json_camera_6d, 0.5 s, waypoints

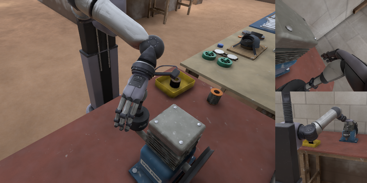R -13 71 435, -18 89 41, -34 34 -88, 81, tips 12 -7 104, 17 88 104, 4 90 105, -10 90 102. Camera 532, 5 -75 -66
{"arm": {"position": [-0.013, 0.071, 0.435], "rotation": [0.923, 0.301, -0.240, -0.338, 0.338, -0.878], "gripper": 0.081, "thumb": [0.012, -0.007, 0.104], "index": [0.017, 0.088, 0.104], "middle": [0.004, 0.090, 0.105], "ring": [-0.010, 0.090, 0.102]}}

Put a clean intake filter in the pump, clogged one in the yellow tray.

{"arm": {"position": [0.006, 0.066, 0.506], "rotation": [0.998, -0.002, 0.064, 0.050, 0.664, -0.746], "gripper": 0.081, "thumb": [0.013, -0.010, 0.104], "index": [0.017, 0.089, 0.104], "middle": [0.004, 0.090, 0.105], "ring": [-0.011, 0.090, 0.102]}}
